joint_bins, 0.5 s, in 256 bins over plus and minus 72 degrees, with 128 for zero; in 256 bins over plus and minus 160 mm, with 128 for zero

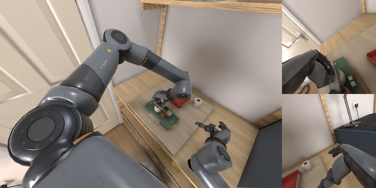R joints 3 44 -50 131 -32 -81 145, 497 -141 165, 71 39 -59, 48 -88 0, 96, tips 17 -13 122, 29 106 123, 6 107 125, -13 40 67. L joints 97 44 -108 90 -97 91 -34, 519 150 129, -1 0 -100, -14 -99 0, 20, tips 16 -28 123, 25 -64 125, 6 -65 124, -13 -41 57. Torso joints 675. Base. Camera 118 43 639, 57 37 -73, 55 -84 0

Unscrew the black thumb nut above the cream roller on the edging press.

128 128 128 128 128 128 128 255 128 128 128 128 128 128 128 128 128 128 128 128 110 121 140 84 174 148 198 14 128 128 128 128 128 128 128 128 128 128 128 128 128 128 128 128
